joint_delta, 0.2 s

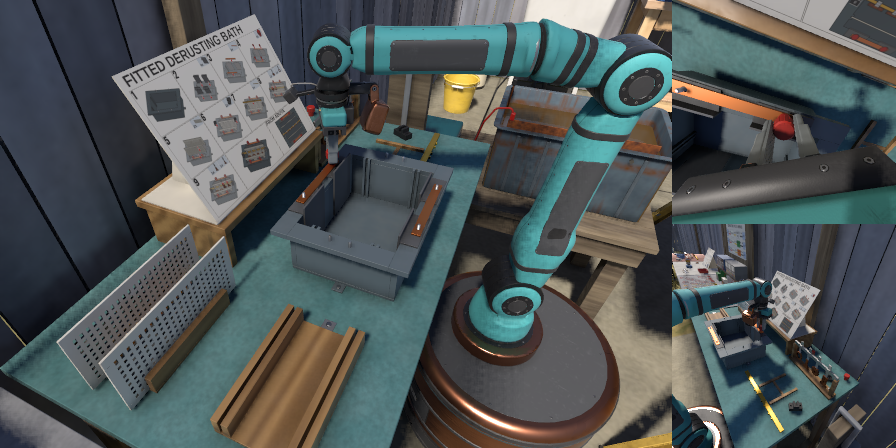R joints -26 -9 101 0 88 168, 511 218 155, 0 0 -100, 62 -78 0, 27. Base. Camera 84 910 639, 39 -65 -65, -86 -52 0

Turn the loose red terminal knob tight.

R500500499499501507473 B500500500
